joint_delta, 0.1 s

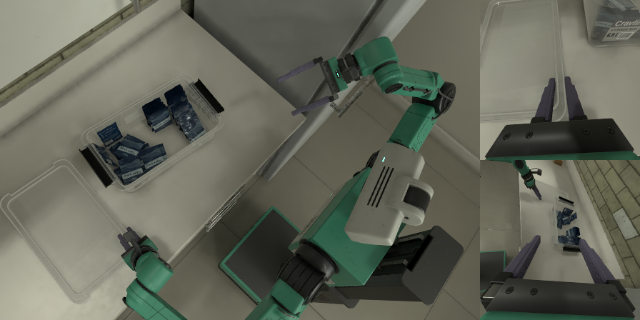R joints 157 77 -105 128 133 -63 156, 395 -104 1230, 45 70 -56, 89 -26 38, 80. L joints -21 62 33 101 -106 62 -11, 490 405 918, 67 -6 -74, -9 -100 1, 19. Torso joints 706. Camera 262 409 2008, 13 -35 -93, -73 -66 15

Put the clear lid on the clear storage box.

R500500500500499500501500 L458454579479549538374482
